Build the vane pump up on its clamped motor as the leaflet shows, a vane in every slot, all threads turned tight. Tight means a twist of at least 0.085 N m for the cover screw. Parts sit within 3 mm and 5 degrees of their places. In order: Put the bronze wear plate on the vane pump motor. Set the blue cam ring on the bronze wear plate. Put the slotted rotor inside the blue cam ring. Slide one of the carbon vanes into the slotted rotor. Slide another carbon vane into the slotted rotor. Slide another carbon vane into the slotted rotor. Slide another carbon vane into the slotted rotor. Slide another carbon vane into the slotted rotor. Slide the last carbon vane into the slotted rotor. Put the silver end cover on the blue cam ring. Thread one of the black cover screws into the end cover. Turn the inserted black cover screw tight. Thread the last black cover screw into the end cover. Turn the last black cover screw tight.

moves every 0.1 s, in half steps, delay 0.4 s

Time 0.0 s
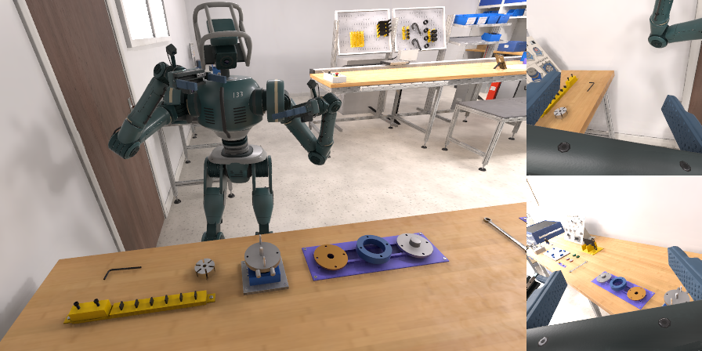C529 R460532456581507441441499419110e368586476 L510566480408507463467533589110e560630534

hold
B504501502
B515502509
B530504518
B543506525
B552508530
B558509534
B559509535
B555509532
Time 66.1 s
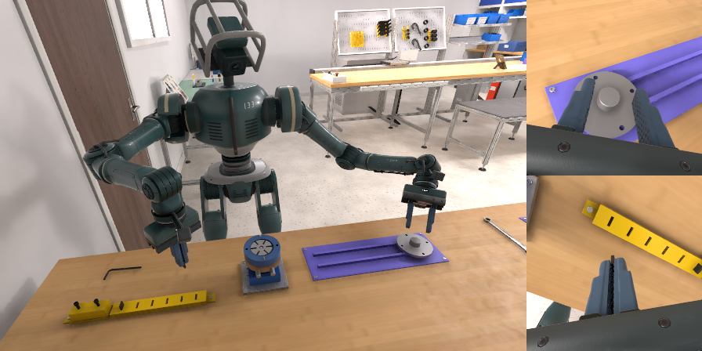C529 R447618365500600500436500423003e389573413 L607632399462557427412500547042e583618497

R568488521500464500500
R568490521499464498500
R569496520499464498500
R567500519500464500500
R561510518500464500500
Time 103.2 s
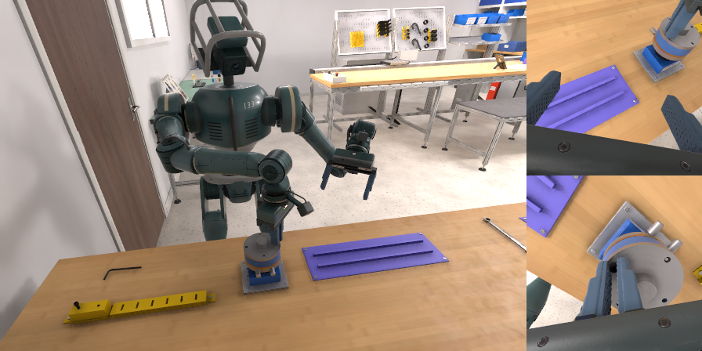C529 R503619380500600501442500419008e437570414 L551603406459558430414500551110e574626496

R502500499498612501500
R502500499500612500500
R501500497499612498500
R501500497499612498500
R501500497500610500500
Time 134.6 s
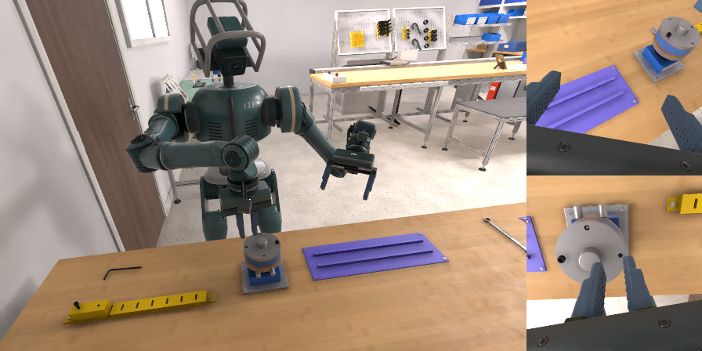C529 R483608375500600500406500465020e417567410 L551603406459558430414500551110e574626496

R397514475500462500500
R398514477501462502500
R395516476501462502500
R398520477500462500500
R398522477500462500500
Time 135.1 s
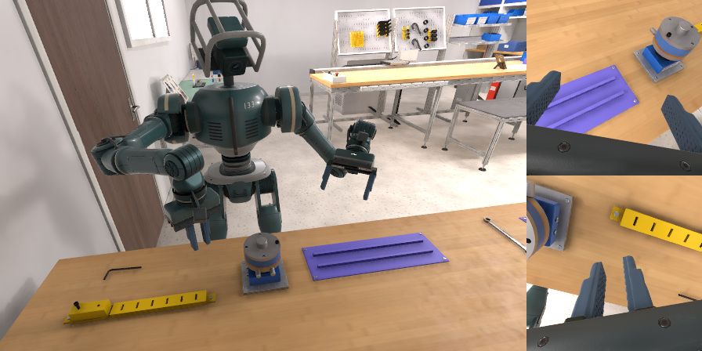C529 R455610368500600500424500435020e394569411 L551603406459558430414500551110e574626496

R401524478501462502500
R398524477501462502500
R398528477500462500500
R398530477500462500500
R402534477500462500500
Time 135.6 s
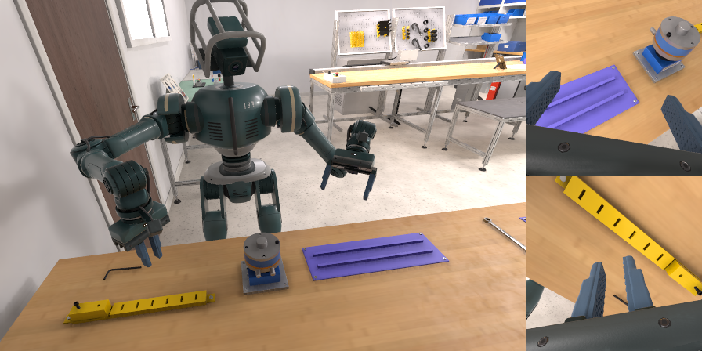C529 R427614361500600500452500412020e377571417 L551603406459558430414500551110e574626496

R405536477498462501500
R410542481498464501500
R424544484500466500500
R446540487501474502500
R472532494499484503500
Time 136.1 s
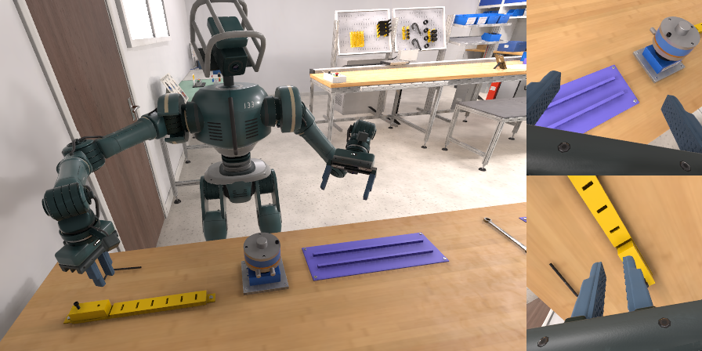C529 R400622355500600500485501401020e367573423 L551603406459558430414500551110e574626496

R489518498498492501500
hold
hold
hold
R502510499
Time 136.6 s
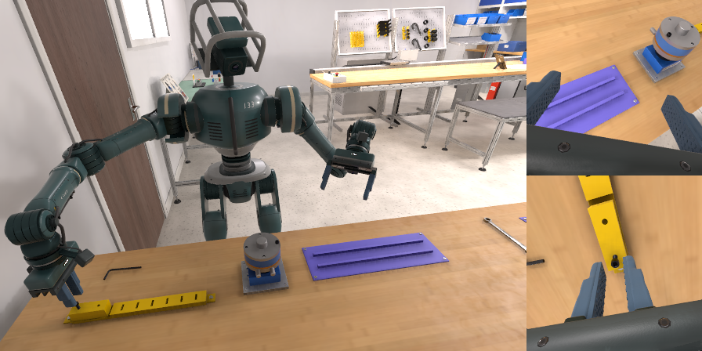C529 R383633351500600500511500401020e366576424 L551603406459558430414500551110e574626496

R502520499
R502518499
R500508500
hold
R500500500500498500480
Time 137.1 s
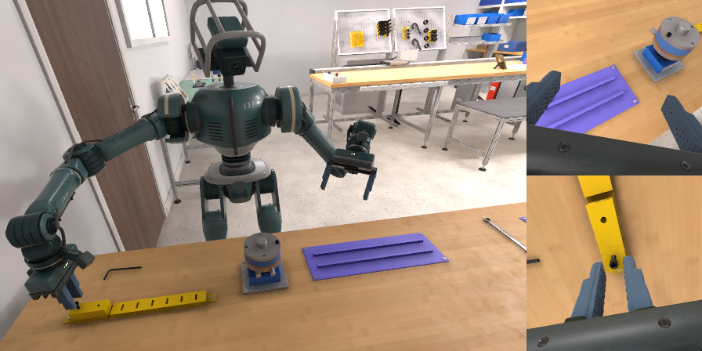C529 R383635351500600500512500401020e366577424 L551603406459558430414500551110e574626496

hold
hold
hold
hold
hold
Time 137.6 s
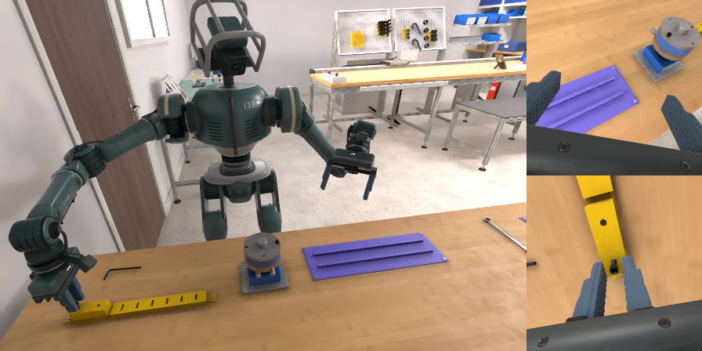C529 R383637351500600500513500401014e366578424 L551603406459558430414500551110e574626496

R500482500
R501462502
R507450503500496500500
R519444504502490499500
R547440511502482499500
R575442517500474500500
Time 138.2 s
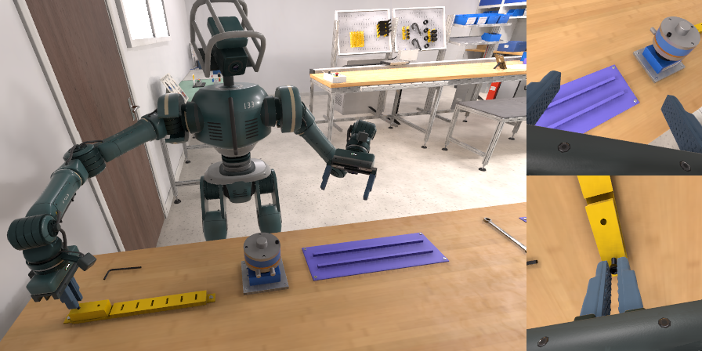C529 R383634350500600500513500401009e366577424 L551603406459558430414500551110e574626496

R589448522500470500500
R597456522502470499500
R599464522502470499500
R602466523500470500500
R600470524500470500500
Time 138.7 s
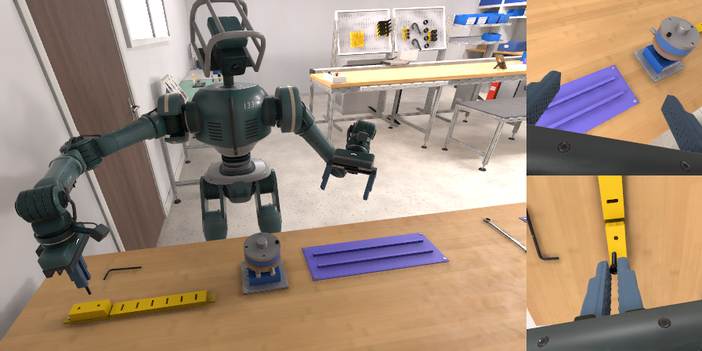C529 R395619354500600499529500404009e366572424 L551603406459558430414500551110e574626496

R601472526502470499500
R603476525502470499500
R603478525500470500500
R605480524500470500500
R606482525500470500500
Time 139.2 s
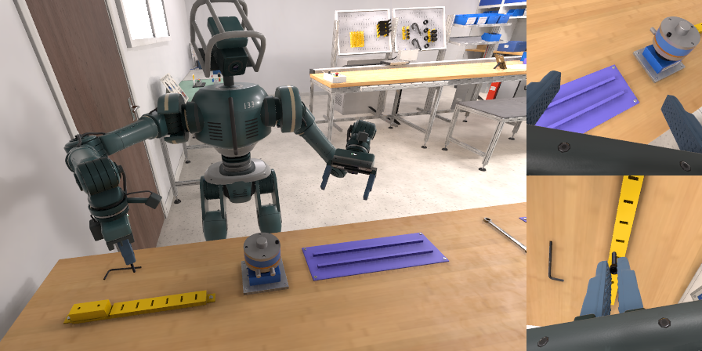C529 R421609360500600500554500416009e373568419 L551603406459558430414500551110e574626496

R606486525500470500500
R603490525499472498500
R603494525501472497500
R604498526500470500500
R600508524500470500500
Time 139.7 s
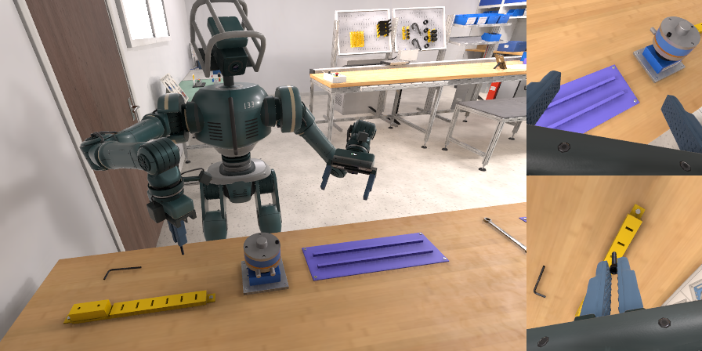C529 R450604367499600500576501435009e389566412 L551603406459558430414500551110e574626496

R589516522499474498500
R559524515499482498500
R533526507500488500500
R513518501500494500500
hold
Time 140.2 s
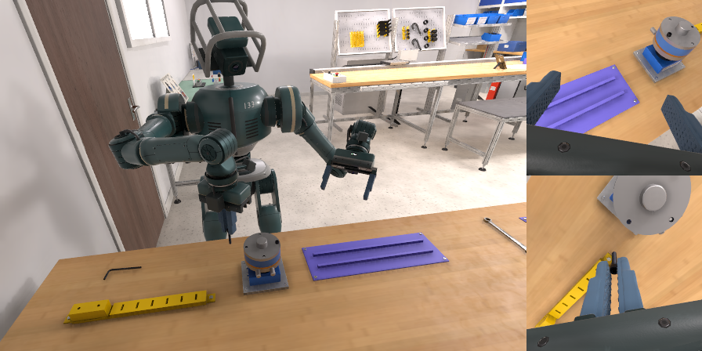C529 R477604374500600500590501457009e410564409 L551603406459558430414500551110e574626496

hold
hold
hold
R502504506
R504506510500498500500
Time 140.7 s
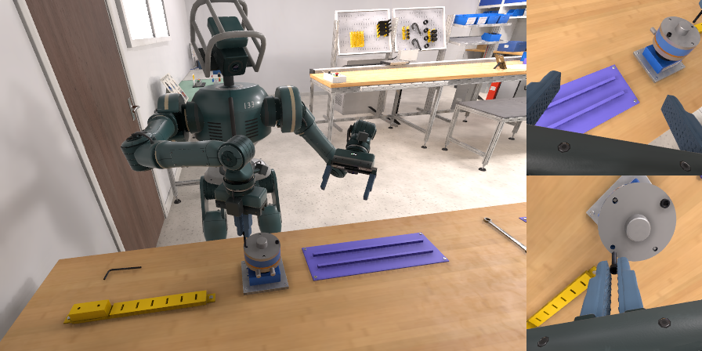C529 R483608376500600500593500464009e417566410 L551603406459558430414500551110e574626496

R503508508
R502510503
R500510500
R500508500
hold
hold
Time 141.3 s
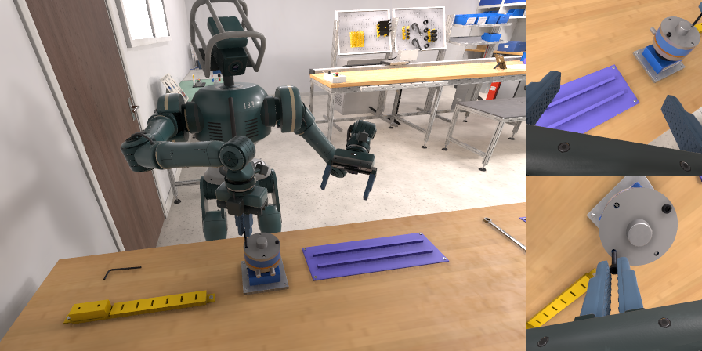C529 R484609377500600500594500465009e416566410 L551603406459558430414500551110e574626496

hold
R500504500500496500500
R499508498500490500500
R499510498500486500500
R500510500500486500500
R500510500500486500500
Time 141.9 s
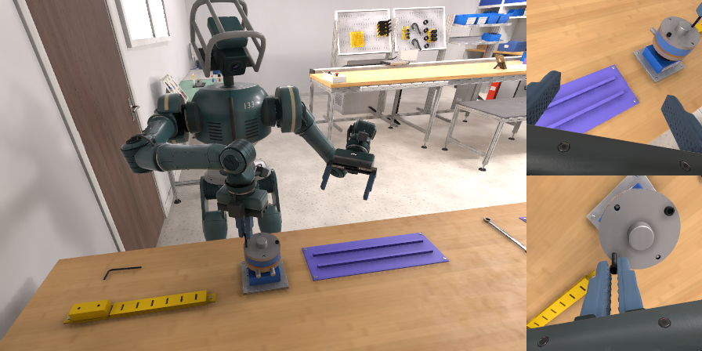C529 R484611377500600500594500465009e416567410 L551603406459558430414500551110e574626496

R500510500500486500500
R500510500500488500500
R500510500500488500500
R499510498500488500500
R499508498500482500500
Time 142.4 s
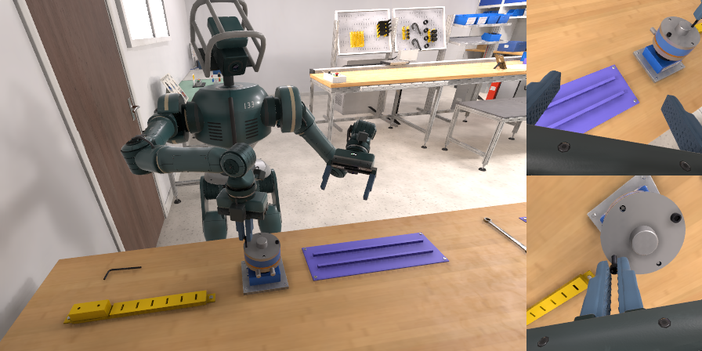C529 R484613377500600500597500476009e416568410 L551603406459558430414500551110e574626496

R500506500500454500500
R500506500500422500500
R500504500500408500500
R500502500500406500500
R500504500500406500500
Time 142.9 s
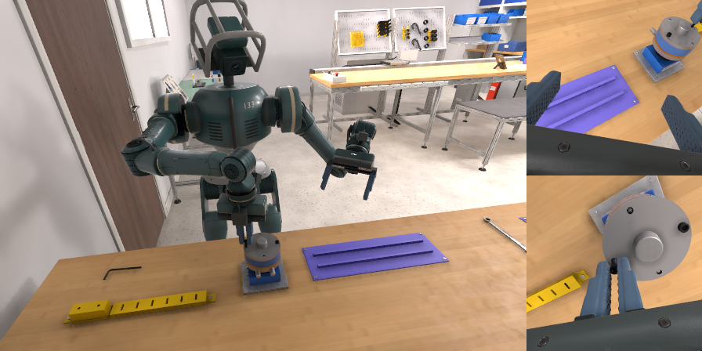C529 R484616377500600500599500489009e416570410 L551603406459558430414500551110e574626496

R500506500500410500500
R500508500500444500500
R500510500500486500500
R500508500500542500500
R500504500498588501500
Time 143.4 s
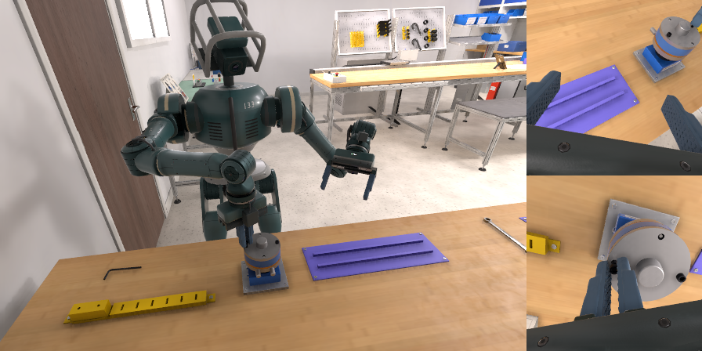C529 R484617377500600500577500564009e416569410 L551603406459558430414500551110e574626496

R500502500500608500500
R499502498500612500500
R499502498500612500500
R499502498500612500500
R499502498500610500500
